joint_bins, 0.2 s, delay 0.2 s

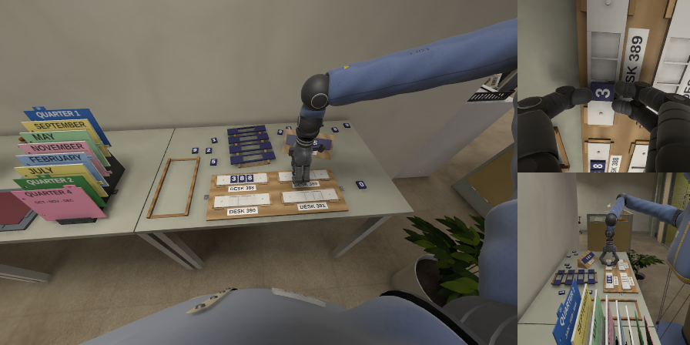R joints 109 37 -116 125 -70 4 -10, 609 -159 28, -1 0 -100, -100 -8 1, 29, tips 0 -28 159, 15 24 160, -15 23 161. Torso joints 575. Base. Head 1 50. Camera 133 -4 606, 64 1 -76, 1 -100 0

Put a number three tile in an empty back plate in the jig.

128 128 128 128 128 128 128 24 128 127 128 128 129 128 128 129 128 128 128 128 128 128 128
